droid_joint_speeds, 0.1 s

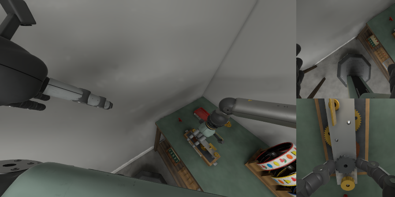R joints 94 54 -121 113 -63 -9 18, 438 -292 101, 0 -1 -100, -63 78 -1, 28, tips 0 -24 145, 23 97 134, 0 22 147, -23 96 135. L joints 23 132 65 144 -66 67 -82, 244 194 593, 42 0 -91, 0 -100 0, 126, tips 0 76 145, 23 -74 147, 0 -74 147, -23 -74 147. Torso joints 846. Base. Camera 131 12 752, 66 10 -74, 15 -99 0

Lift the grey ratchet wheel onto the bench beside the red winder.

[0.14, -0.06, 0.11, 0.08, -0.19, 0.14, 0.15, 0.90, 0.000, 0.000, 0.000, 0.000, -0.026, 0.020, 0.000, 0.000, 0.000, 0.000, -0.028, 0.011, 0.00, 0.00, -0.01, 0.00, 0.00, -0.01, -0.01, 0.00, 0.000, 0.000, 0.000, 0.000, 0.000, 0.000, 0.000, 0.000, 0.000, 0.000, 0.000, 0.000, 0.000, 0.000, 0.000, 0.00]
